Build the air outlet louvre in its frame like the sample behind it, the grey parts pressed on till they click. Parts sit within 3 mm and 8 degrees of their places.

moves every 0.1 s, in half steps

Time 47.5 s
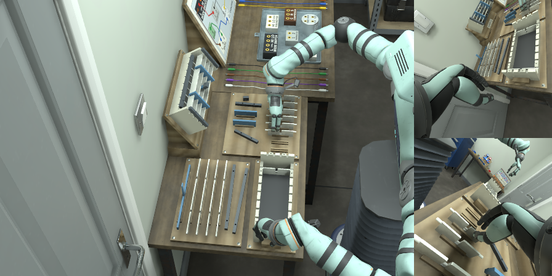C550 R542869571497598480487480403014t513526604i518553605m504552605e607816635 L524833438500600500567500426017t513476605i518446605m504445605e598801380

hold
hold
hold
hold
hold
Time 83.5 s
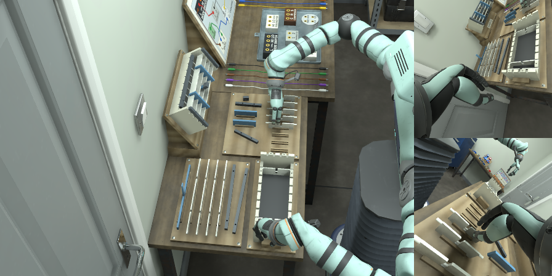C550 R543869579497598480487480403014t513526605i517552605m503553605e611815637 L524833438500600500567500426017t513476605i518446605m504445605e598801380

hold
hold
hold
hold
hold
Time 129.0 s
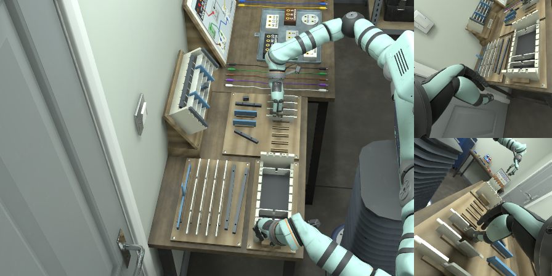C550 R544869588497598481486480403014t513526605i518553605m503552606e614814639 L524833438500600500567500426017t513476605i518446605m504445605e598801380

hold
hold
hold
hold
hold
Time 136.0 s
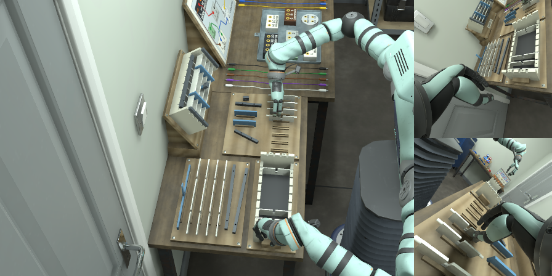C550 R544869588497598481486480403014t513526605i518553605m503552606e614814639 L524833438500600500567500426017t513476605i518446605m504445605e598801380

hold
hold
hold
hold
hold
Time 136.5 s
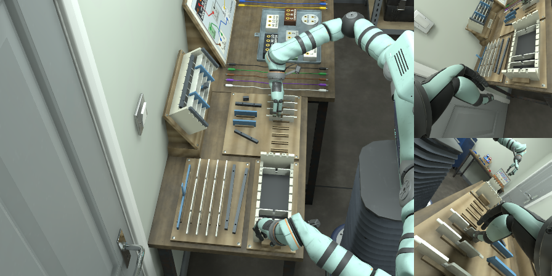C550 R544869588497598481486480403014t513526605i518553605m503552606e614814639 L524833438500600500567500426017t513476605i518446605m504445605e598801380

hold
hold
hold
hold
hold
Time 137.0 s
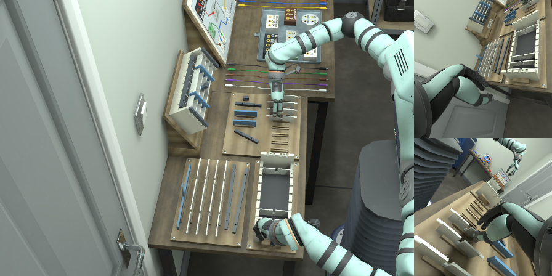C550 R544869588497598481486480403014t513526605i518553605m503552606e614814639 L524833438500600500567500426017t513476605i518446605m504445605e598801380

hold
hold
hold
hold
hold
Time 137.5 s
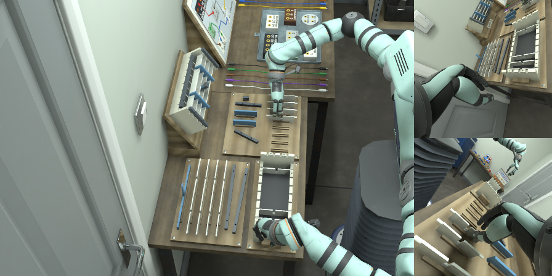C550 R544869588497598481486480403014t513526605i518553605m503552606e614814639 L524833438500600500567500426017t513476605i518446605m504445605e598801380

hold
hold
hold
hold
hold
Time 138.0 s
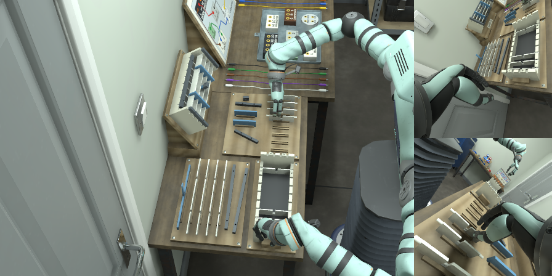C550 R544869588497598481486480403014t513526605i518553605m503552606e614814639 L524833438500600500567500426017t513476605i518446605m504445605e598801380

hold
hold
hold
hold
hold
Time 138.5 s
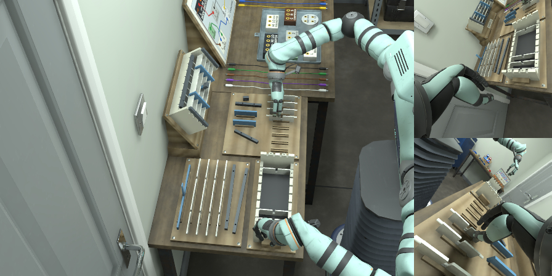C550 R544869588497598481486480403014t513526605i518553605m503552606e614814639 L524833438500600500567500426017t513476605i518446605m504445605e598801380

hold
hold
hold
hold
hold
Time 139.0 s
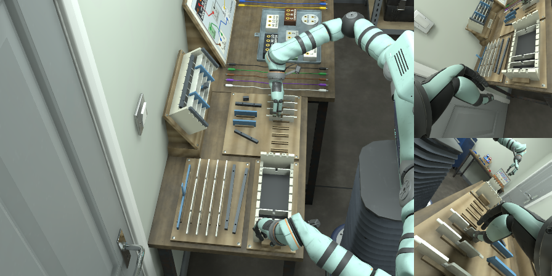C550 R544869588497598481486480403014t513526605i518553605m503552606e614814639 L524833438500600500567500426017t513476605i518446605m504445605e598801380

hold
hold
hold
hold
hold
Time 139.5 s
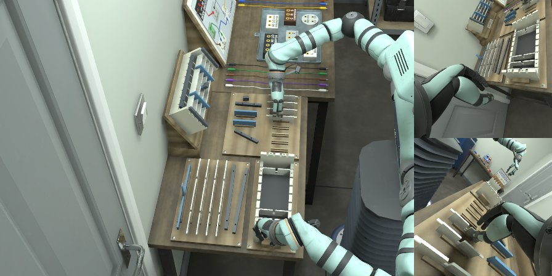C550 R544869588497598481486480403014t513526605i518553605m503552606e614814639 L524833438500600500567500426017t513476605i518446605m504445605e598801380

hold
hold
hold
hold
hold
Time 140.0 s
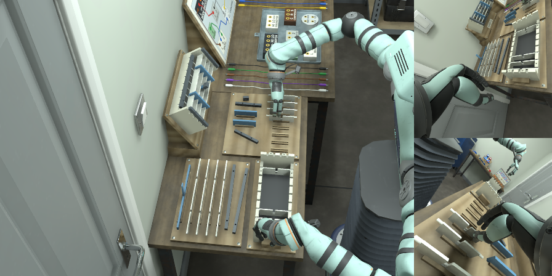C550 R544869588497598481486480403014t513526605i518553605m503552606e614814639 L524833438500600500567500426017t513476605i518446605m504445605e598801380

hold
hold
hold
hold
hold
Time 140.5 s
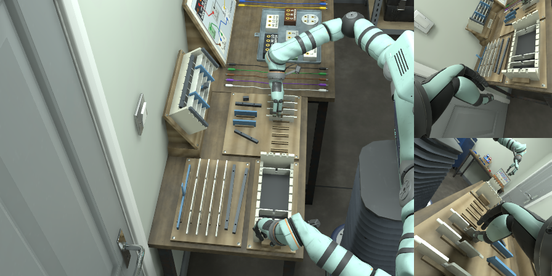C550 R544869588497598481486480403014t513526605i518553605m503552606e614814639 L524833438500600500567500426017t513476605i518446605m504445605e598801380

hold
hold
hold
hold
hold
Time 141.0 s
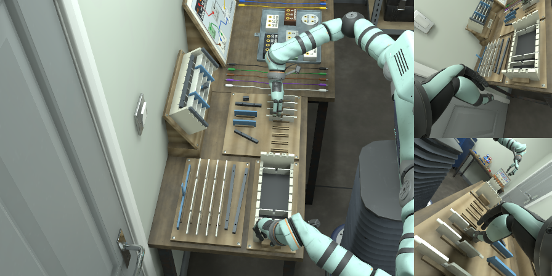C550 R544869588497598481486480403014t513526605i518553605m503552606e614814639 L524833438500600500567500426017t513476605i518446605m504445605e598801380

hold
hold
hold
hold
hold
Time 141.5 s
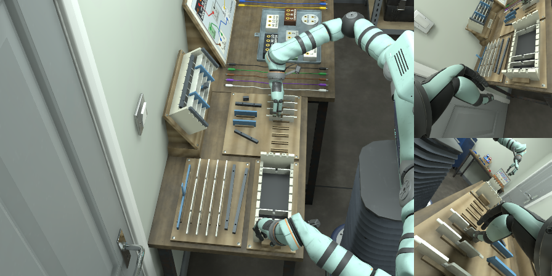C550 R544869588497598481486480403014t513526605i518553605m503552606e614814639 L524833438500600500567500426017t513476605i518446605m504445605e598801380

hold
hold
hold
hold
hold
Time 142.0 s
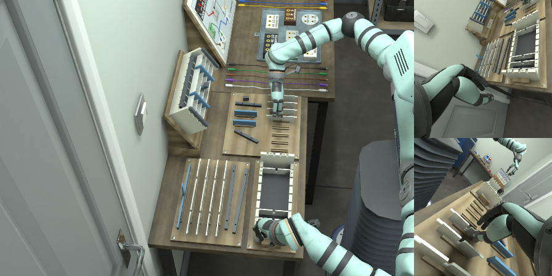C550 R544869588497598481486480403014t513526605i518553605m503552606e614814639 L524833438500600500567500426017t513476605i518446605m504445605e598801380

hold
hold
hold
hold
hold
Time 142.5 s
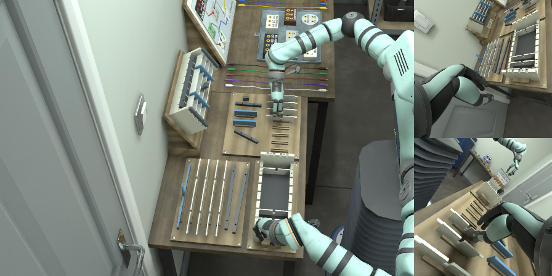C550 R544869588497598481486480403014t513526605i518553605m503552606e614814639 L524833438500600500567500426017t513476605i518446605m504445605e598801380

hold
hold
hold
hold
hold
